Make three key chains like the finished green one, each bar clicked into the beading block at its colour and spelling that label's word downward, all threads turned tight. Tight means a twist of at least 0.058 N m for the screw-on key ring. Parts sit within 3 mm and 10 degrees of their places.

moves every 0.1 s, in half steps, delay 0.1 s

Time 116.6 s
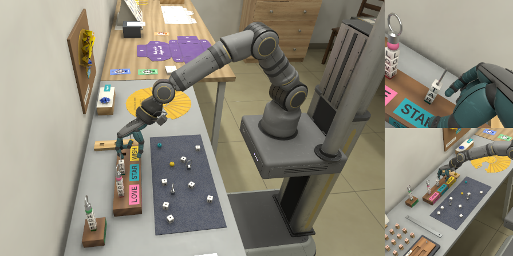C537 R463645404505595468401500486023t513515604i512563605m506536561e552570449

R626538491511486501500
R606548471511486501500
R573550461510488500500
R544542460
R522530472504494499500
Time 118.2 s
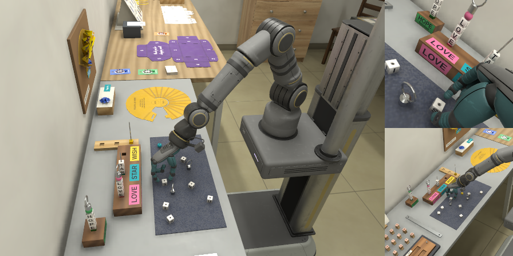C537 R486660395506597476403500477014t513521605i512558605m506537562e561566446

Rt500505500i501496500
Rt500505500i501496500
Rt499505500i500496500
Rt500505500i500496500
Rt500502499i500499499
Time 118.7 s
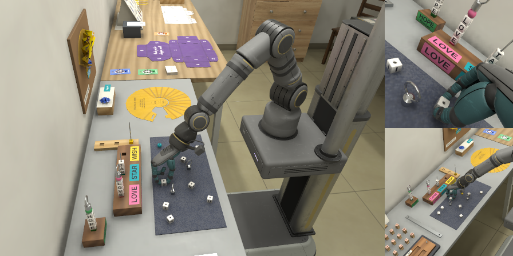C537 R486662395506597476403500478005t513528605i513553605m506537562e561566444

R499494502t501505498i501495498
R495466503t501509496i501491497m500500497
R484434504t501511496i501490497
R459408510500502500500t501510497
R431394513500506500500m500500497
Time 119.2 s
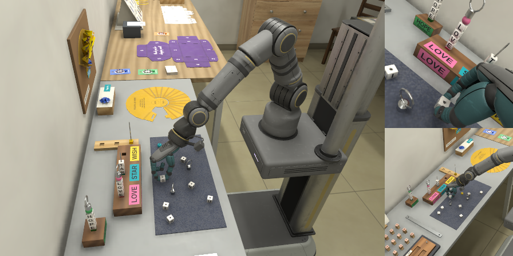C537 R485656395506597476403500478003t513529604i513552605m506537559e563565445

R408390519500508500500
R396390522500508500500m500500497e477516489
R389404526500508500500
R388422524500506500500m500500498
R400450521500506500500
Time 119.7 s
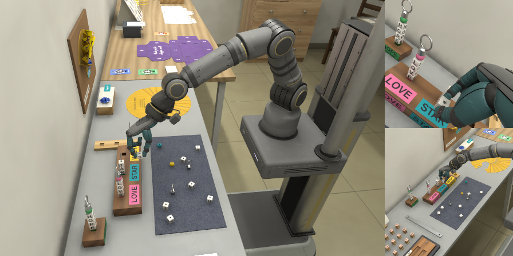C537 R467636399505597476402501482003t513529604i513552605m506537556e561566444

R420474518m500500498
R449490511
hold
Rm500501498
hold
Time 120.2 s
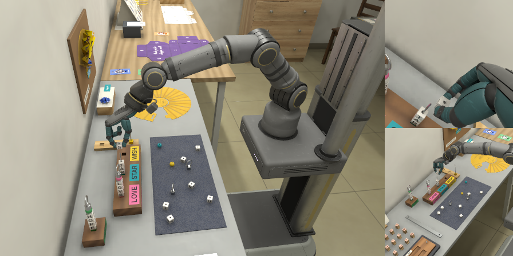C537 R455632401505597476401501484003t513529604i513552605m506537554e552573442

hold
hold
R503502489500498502500
R507504480500494502500
R507508480
R505514488
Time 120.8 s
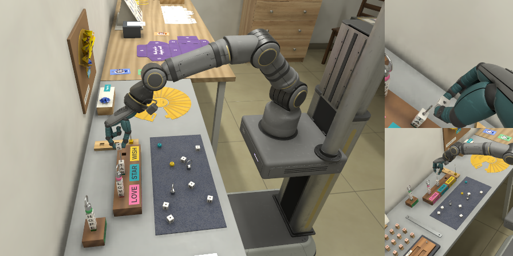C537 R455632400504597476401500484003t513529604i513552605m506538552e552573442

R501520496
R500524500
R500532502
R500538502
R500538502
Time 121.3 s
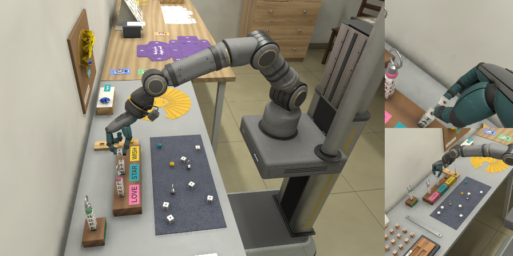C537 R456636398504597476402500482003t513529604i513552605m506538552e551574442

R500532500
R500522502
hold
hold
hold
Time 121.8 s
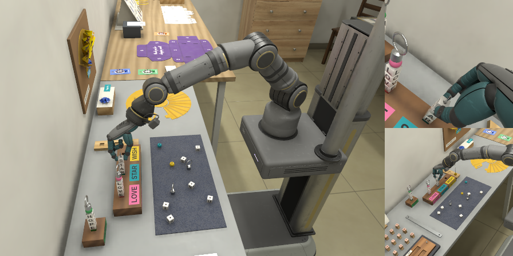C537 R456642398504597476402500482003t513529604i513552605m506538552e550575441

hold
R498500500t500507498i501492498
R498502500t500502499i500497499
Rt500499500i500501500
Rt500499500i500501500
R500500502t500499500i500502500
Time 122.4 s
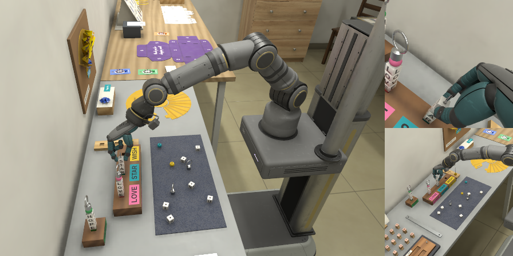C537 R456642398504597476402500482005t513528604i513553605m506538552e550576441

Rt500498500i500502500
Rt500492500i500506500m500499502
R500498506t500488500i500510500m500499505
R496492526i500508500m500498506
R498488550m499499506
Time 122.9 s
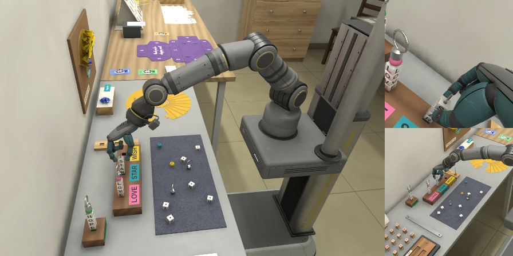C537 R456642398504597476402500482014t513521604i513559605m506537554e550575441

R515498577t500497500m499500505
R536516594502500501500
R555532606504502501500m500500503
R569542610506502500500
R574546613506502500500m500500501
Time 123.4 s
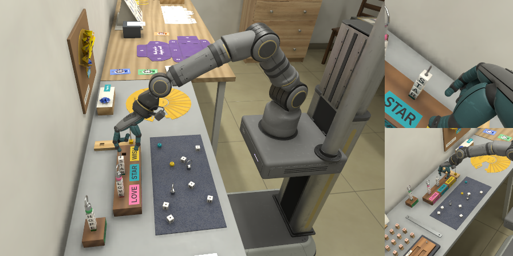C537 R459644412503597477402499482023t512515604i513564605m505536561e553570449

R576548613508502498500
R573546610508502498500
R569544600506502499500
R556536583504502499500
R540526562504502499500
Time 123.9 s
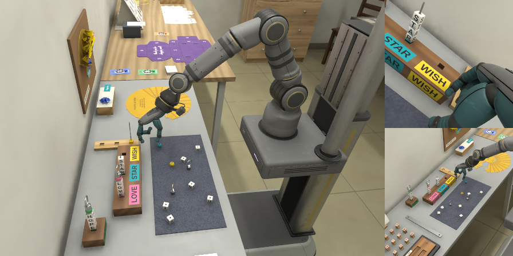C537 R473652433503598481401500484023t512515604i513564605m505536562e561563460

R524516537
R513508519
hold
hold
hold
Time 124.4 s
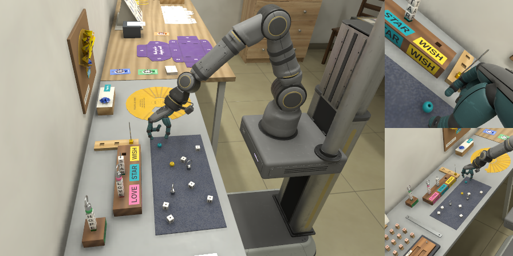C537 R479656440503598483401500485023t512515604i513564605m505536562e563561465

hold
R499514494t500505500i500496500
R499528488
R500536484i500496500
R502532485t500504500i500496500
R501522489t500504500i500496500
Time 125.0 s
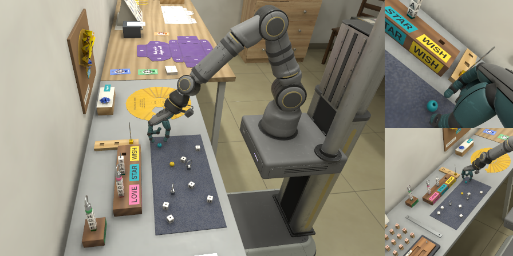C537 R479659439503598483401500485017t513519604i513560605m505536562e561562465

Ri500496500
Rt500504500i500496500
Rt500504500i500496500
R500500500t500504500i500496500
Rt500504500i500496500
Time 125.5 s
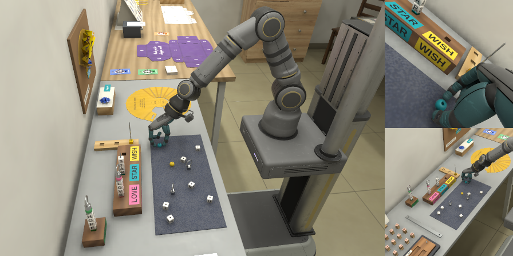C537 R479662438503598483401500485009t513524604i513555605m505536562e559563466

Rt500504500i500496500
Rt500502500
Rt500503499i500497499m500500499
Rm500500498
Rt500505499i500496499m500500497
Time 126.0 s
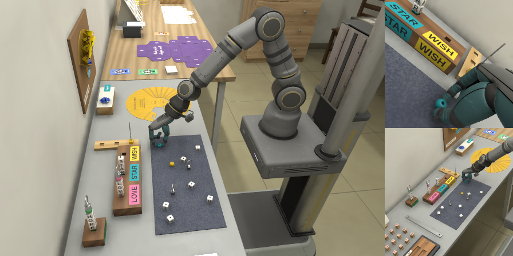C537 R479662438503598483401500485005t513526605i513552606m505536562e559563466

R498496500
R495470497
R490442486
R473424459
R456422431
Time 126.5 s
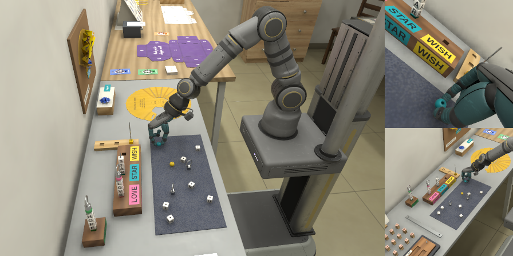C537 R478659437503598483401500485004t513527605i513552606m505537559e561562464

R440426410
R431428398
R428430392
R427432390
R432434393
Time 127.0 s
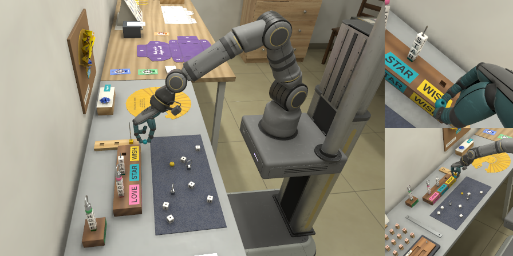C537 R468644421503598483401501484004t513527605i513552606m505536559e560564452

R436440403
R449450420
R462462439
R477476465
hold
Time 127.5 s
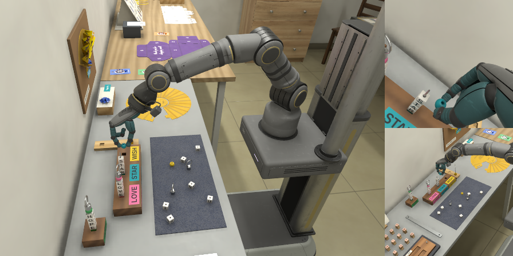C537 R456634403504598483401501485004t513527605i513552606m505537559e553573442

hold
R498498499
hold
hold
R502500491498500499500
R502502483495500497500
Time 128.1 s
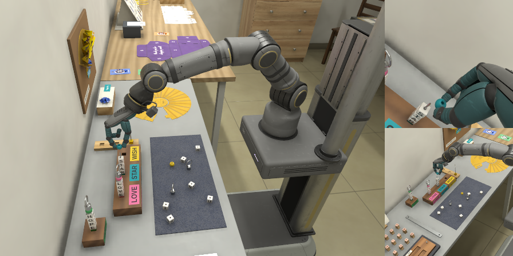C537 R455632401503598483401500485004t513527605i513552606m505536559e552574441

R502506483
R501512489
R501520498498500499500
R500524500
R499526502
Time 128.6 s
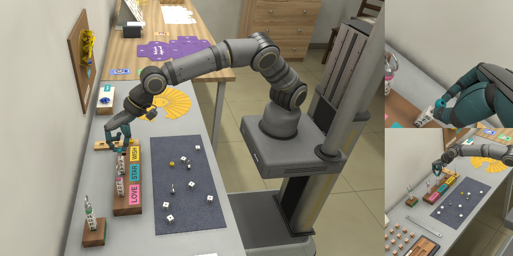C537 R455634398504598481401501485004t513527605i513552606m505537559e552575440

R499526502
R500520502
hold
hold
hold
